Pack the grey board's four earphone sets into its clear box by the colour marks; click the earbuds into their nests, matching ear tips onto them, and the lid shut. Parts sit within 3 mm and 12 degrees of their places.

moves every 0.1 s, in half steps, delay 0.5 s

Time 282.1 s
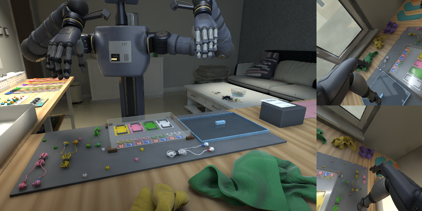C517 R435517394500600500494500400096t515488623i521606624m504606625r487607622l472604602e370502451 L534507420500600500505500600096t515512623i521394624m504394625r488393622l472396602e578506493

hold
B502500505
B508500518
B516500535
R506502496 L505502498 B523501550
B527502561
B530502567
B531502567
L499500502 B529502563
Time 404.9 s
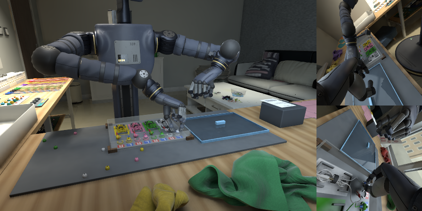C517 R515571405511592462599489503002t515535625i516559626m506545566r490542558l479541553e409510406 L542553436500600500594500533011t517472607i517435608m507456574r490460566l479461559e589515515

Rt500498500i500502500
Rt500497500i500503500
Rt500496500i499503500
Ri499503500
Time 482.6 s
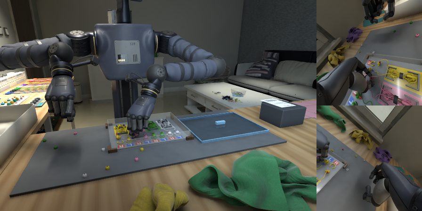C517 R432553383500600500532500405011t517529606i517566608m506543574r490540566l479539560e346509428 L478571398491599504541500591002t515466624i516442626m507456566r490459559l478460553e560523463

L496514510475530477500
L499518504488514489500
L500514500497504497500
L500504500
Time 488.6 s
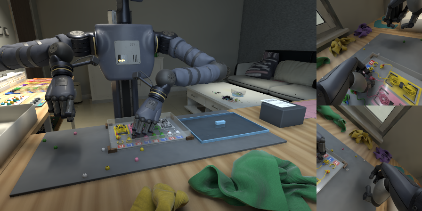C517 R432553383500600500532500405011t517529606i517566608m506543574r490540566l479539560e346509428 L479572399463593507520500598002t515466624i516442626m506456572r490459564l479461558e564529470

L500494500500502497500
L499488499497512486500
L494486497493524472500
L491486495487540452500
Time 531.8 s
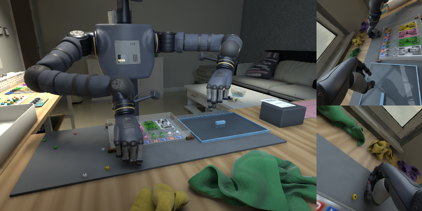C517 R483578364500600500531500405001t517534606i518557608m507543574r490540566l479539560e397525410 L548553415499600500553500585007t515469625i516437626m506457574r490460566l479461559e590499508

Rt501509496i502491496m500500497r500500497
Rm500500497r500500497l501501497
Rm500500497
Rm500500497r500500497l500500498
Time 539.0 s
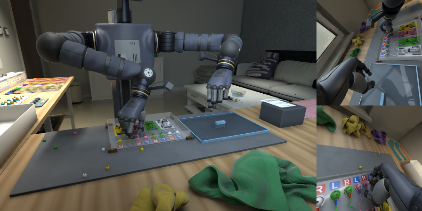C517 R479573393500600500456500410001t517534606i519555608m507544564r490543557l478542552e415499406 L548553415499600500553500585007t515469625i516437626m506457574r490460566l479461559e591499508

Rt500495501i499506500m500500501
Rt500496500i499508500m500499505r500500503l500499503
Rt500499499i499506500m500500506r500498506
Rt500500499m500500506l501498505
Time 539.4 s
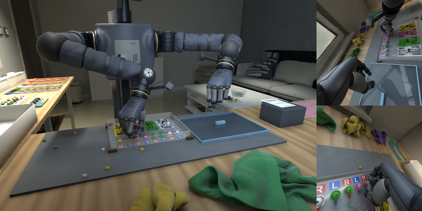C517 R480573393500600500456500410001t517534606i519555608m507544564r490543557l478542552e415499406 L548553415499600500553500585007t515469625i516437626m506457574r490460566l479461559e591499508

Rm500500505r500500503
Rr500500502l501499503
Rr500500502l500500502
Rl500500502
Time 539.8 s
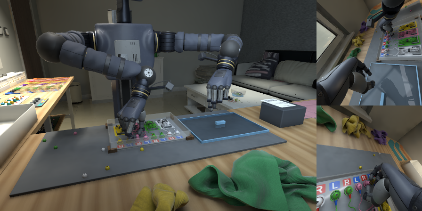C517 R480574393500600500456500410010t517528607i518562608m507544566r490543558l478541553e415500406 L548553415499600500553500585007t515469625i516437626m506457574r490460566l479461559e591499508

Rr500499501
Rr500499501
R500496500m500500501
R501482499
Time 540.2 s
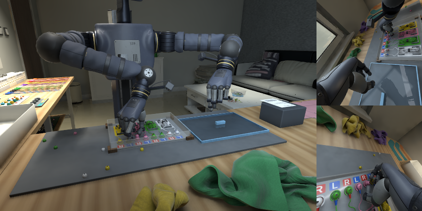C517 R480574393500600500456500410011t517528606i518566608m507543573r490541564l479539558e415500406 L548553415499600500553500585007t515469625i516437626m506457574r490460566l479461559e591499508

R501466496
R495456487500494500500
R487458469500482500500
R473476435501462499500
R461492404500444500500e408478497
R453500389500434500500e400478503
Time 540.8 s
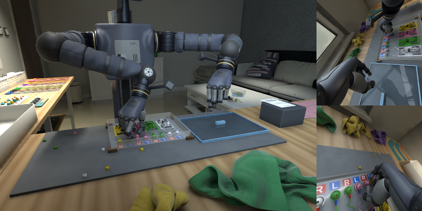C517 R480572393500600500456500410011t517528606i518566608m507543574r490540566l479539560e415499406 L548553415499600500553500585007t515469625i516437626m506457574r490460566l479461559e591499508

R453500386500434500500
R456504394500438500500
R462510408499446499500
R475526442499466499500
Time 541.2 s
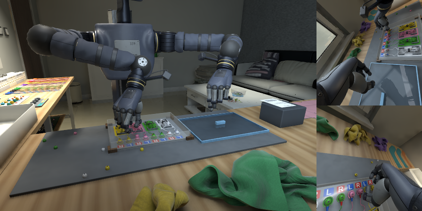C517 R477564386500600500470500405011t517528606i518566608m507543574r490540566l479539560e407494405 L548553415499600500553500585007t515469625i516437626m506457574r490460566l479461559e591499508

R489532474499486499500
R497524494499496499500
hold
hold
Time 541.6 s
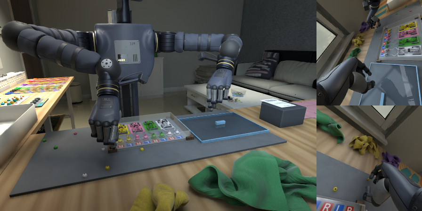C517 R468565362499600501516501401011t517528606i518566608m507543574r490540566l479539560e389491406 L548553415499600500553500585007t515469625i516437626m506457574r490460566l479461559e590499508

hold
hold
hold
hold
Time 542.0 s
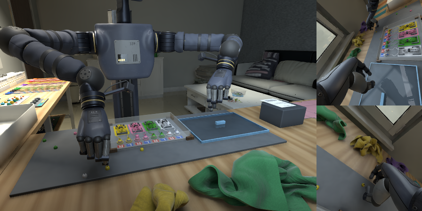C517 R464570354500600500532500405011t517528606i518566608m507543574r490540566l479539560e385495406 L548553415499600500553500585007t515469625i516437626m506457574r490460566l479461559e590499508

R501520501e507504498
R503538503
R500542503
R500530500
R500516500
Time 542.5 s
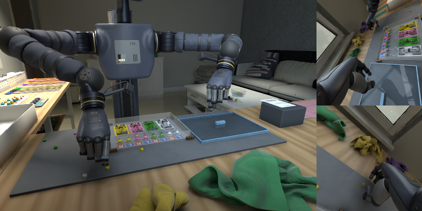C517 R464570354500600500532500405011t517528606i518566608m507543574r490540566l479539560e385495407 L548553415499600500553500585007t515469625i516437626m506457574r490460566l479461559e591499508

hold
hold
Rt500505500i500495500
hold
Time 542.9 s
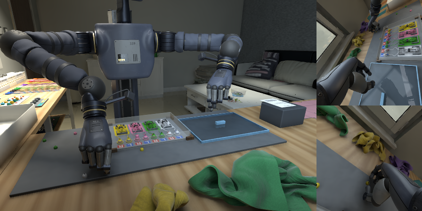C517 R465577355500600500531500405011t517528606i518566608m507543574r490540566l479539560e387498406 L548553415499600500553500585007t515469625i516437626m506457574r490460566l479461559e591499508

hold
Rt500502500i501495500
Ri501495500
Rt500502500
Rt500503500i500495500
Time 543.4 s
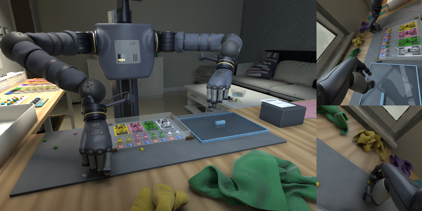C517 R465578355500600500531500405010t517529606i518565608m507543574r490540566l479539560e387499406 L548553415499600500553500585007t515469625i516437626m506457574r490460566l479461559e590499508

Rt500503500i500495500
Rt500500499i500499499
Rt501503497i501496497m500500498r500501498l500500498
Rt501507495i501493495m500500497r500500497
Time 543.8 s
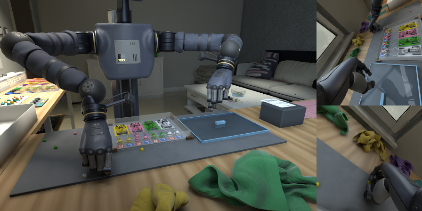C517 R465578355500600500531500405003t517534607i519559608m507543574r490540566l479539560e387499406 L548553415499600500553500585007t515469625i516437626m506457574r490460566l479461559e590499508

Rt501508495i502492495m500500497l501500497
Rt501509496i502491496m500500497r500500497
Rm500500497r500500497l501501497
Rt501509496m500500497r500500497
